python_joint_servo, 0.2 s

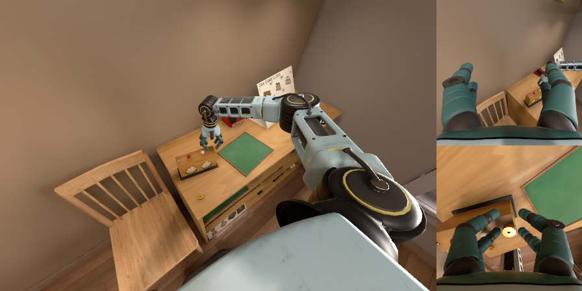R joints 81 47 -97 79 -94 76 -33, 541 -282 131, 0 0 -100, -41 -91 0, 29, tips 18 -23 131, 19 23 131, -19 24 131, -19 -23 131. L joints 25 55 20 141 -98 66 -75, 436 197 561, 79 -60 -14, -61 -79 -1, 112, tips 19 66 131, 19 -66 131, -19 -66 131, -19 66 131. Torso joints 775. Base. Head -33 48. Camera 119 -43 673, 55 -37 -75, -55 -83 0
right.servo_j([1.416, 0.815, -1.687, 1.371, -1.637, 1.326, -0.573])
right.gripper.move(0.029)
right.move_thumb(0.018, -0.023, 0.131)
right.move_index(0.019, 0.023, 0.131)
right.move_middle(-0.019, 0.024, 0.131)
right.move_ring(-0.019, -0.023, 0.131)
left.servo_j([0.436, 0.963, 0.358, 2.463, -1.718, 1.152, -1.309])
left.gripper.move(0.112)
left.move_thumb(0.019, 0.066, 0.131)
left.move_index(0.019, -0.066, 0.131)
left.move_middle(-0.019, -0.066, 0.131)
left.move_ring(-0.019, 0.066, 0.131)
torso.move(0.775)
base.move(0.000, 0.000, 0.000)
head.move(-0.584, 0.845)

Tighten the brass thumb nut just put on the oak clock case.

right.servo_j([1.415, 0.793, -1.687, 1.363, -1.639, 1.325, -1.037])
right.gripper.move(0.030)
right.move_thumb(0.018, -0.024, 0.130)
right.move_ring(-0.019, -0.024, 0.131)
